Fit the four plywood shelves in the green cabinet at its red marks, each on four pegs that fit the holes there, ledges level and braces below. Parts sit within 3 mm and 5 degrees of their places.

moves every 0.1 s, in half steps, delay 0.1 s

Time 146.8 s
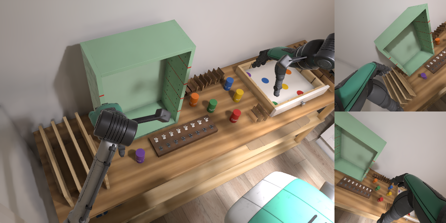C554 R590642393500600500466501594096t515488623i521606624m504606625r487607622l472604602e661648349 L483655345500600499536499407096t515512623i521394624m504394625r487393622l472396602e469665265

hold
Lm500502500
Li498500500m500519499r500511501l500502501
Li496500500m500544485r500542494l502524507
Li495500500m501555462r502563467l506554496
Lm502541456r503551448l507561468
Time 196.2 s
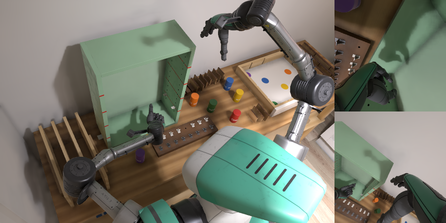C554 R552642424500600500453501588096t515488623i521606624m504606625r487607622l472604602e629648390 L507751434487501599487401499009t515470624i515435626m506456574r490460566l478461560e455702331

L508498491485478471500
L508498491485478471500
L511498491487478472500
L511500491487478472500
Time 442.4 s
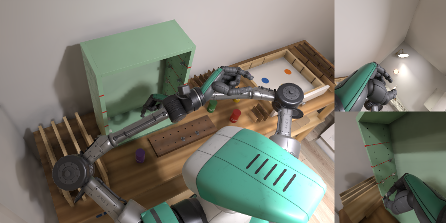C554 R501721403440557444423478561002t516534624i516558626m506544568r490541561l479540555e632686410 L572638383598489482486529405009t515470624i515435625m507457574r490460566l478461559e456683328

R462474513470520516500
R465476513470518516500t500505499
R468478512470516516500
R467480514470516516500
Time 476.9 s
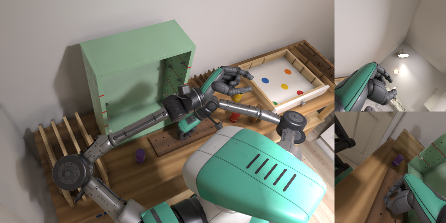C554 R548771410497600496410495457002t515534624i516557626m506544568r490541561l479540555e650718401 L572638383598489482486529405009t515470624i515435625m507457574r490460566l478461559e456683328

hold
hold
R500486500
R500470500
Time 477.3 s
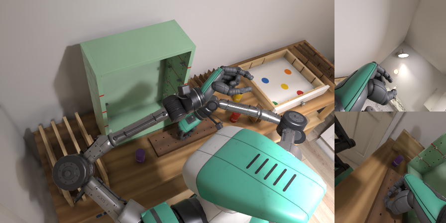C554 R548770410497600496410495457002t515534624i516557626m506544568r490541561l479540555e650717401 L572638383598489482486529405009t515470624i515435625m507457574r490460566l478461559e456683328

R501450498
R499432497499502502500t501505499i500495499
R488428497491512503500
R476432493482522505500
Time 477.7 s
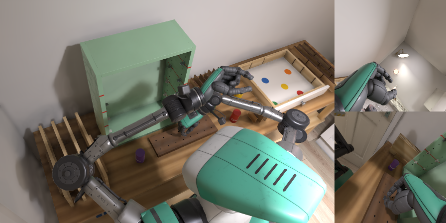C554 R548758410496600495409494459002t515534624i516557626m506544568r490541561l479540555e651715402 L572638383598489482486529405009t515470624i515435625m507457574r490460566l478461559e456683328

R468440491477528506500
R462446489477528506500
R457450489476528508500e486492510
R454448489477528509500
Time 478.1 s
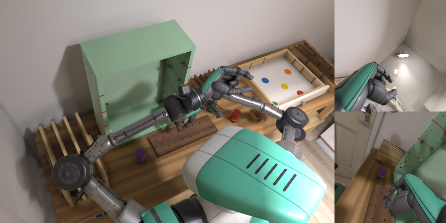C554 R540746407489597480403485479002t515534625i516557626m506544568r490541561l479540555e649713403 L572638383598489482486529405009t515470624i515435625m507457574r490460566l478461559e456683328

R454450489477528509500
R454450489477528509500
R453450491475528510500
R452450492475526510500
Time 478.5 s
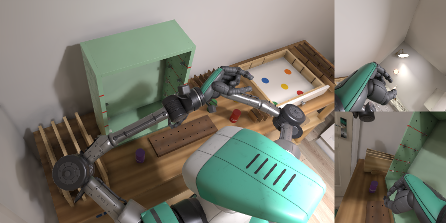C554 R529734405477592467403477504002t515534625i516557626m506544568r490541561l479540555e645712405 L572638383598489482486529405009t515470624i515435625m507457574r490460566l478461559e456683328

R453452495476526511500
R455452496476526511500
R455450496473526511500
R455450496473524511500e482488509
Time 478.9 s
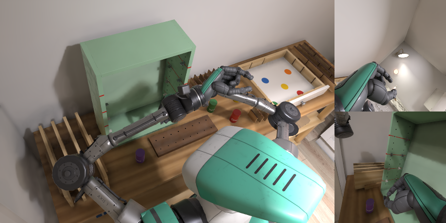C554 R518723403463582456407473527002t515534625i516557626m506544568r490541561l479540555e641711408 L572638383598489482486529405009t515470624i515435625m507457574r490460566l478461559e456683328

R456452497473524511500
R457452500473524511500
R457454503472524513500
R459454504472522513500
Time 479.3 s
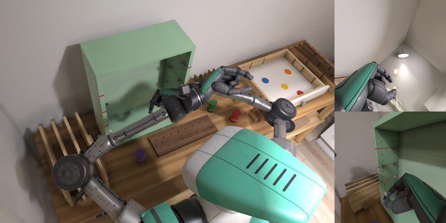C554 R508712403449569449417474548002t515534625i516557626m506544568r490541561l479540555e636709410 L572638383598489482486529405009t515470624i515435625m507457574r490460566l478461559e456683328

R460454507472522513500
R461454508471522515500
R463456509471520515500
R462456511471518515500
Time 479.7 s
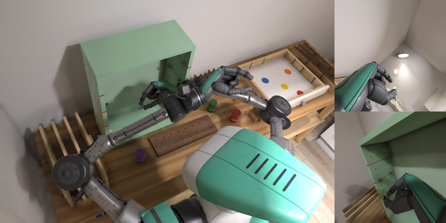C554 R499702405434551445428478566002t515534625i516557626m506544568r490541561l479540555e631708411 L572638383598489482486529405009t515470624i515435625m507457574r490460566l478461559e456683328

R463458512471518515500
R463460512468518515500e472498506
R463462512468516515500
R462464513468516515500
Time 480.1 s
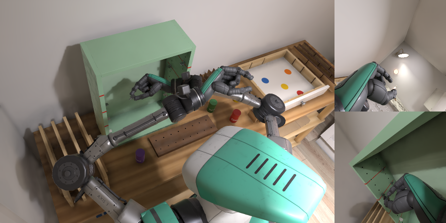C554 R490692407422531445440487579002t515534625i516557626m506544568r490541561l479540555e624707413 L572638383598489482486529405009t515470624i515435625m507457574r490460566l478461559e456683328

R463466512468516515500
R463472509468514515500
R462476506471510515500
R461482501473508511500
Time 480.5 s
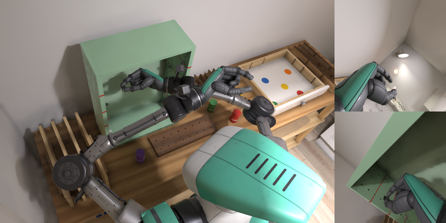C554 R481685410415510449449500586002t515534625i516557626m506544568r490541561l479540555e615712413 L572638383598489482486529405009t515470624i515435625m507457574r490460566l478461559e456683328

R461488491480506508500
R461494484489504505500
R468496483
R477500487
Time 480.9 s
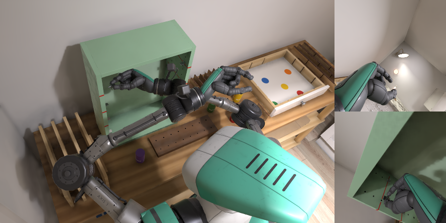C554 R473682408413500451452508587002t515534625i516557626m506544568r490541561l479540555e604717412 L572638383598489482486529405009t515470624i515435625m507457574r490460566l478461559e456683328

R490500493
hold
hold
hold
R496500495501504506500
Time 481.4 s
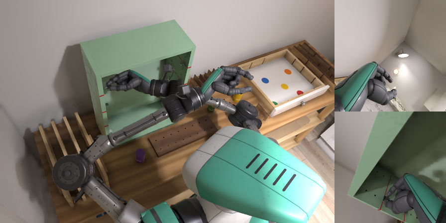C554 R471682407412500452452508587002t515534625i516557626m506544568r490541561l479540555e601718411 L572638383598489482486529405009t515470624i515435625m507457574r490460566l478461559e456683328

R494500491501508510500
R493500493499506509500
R495498497
hold
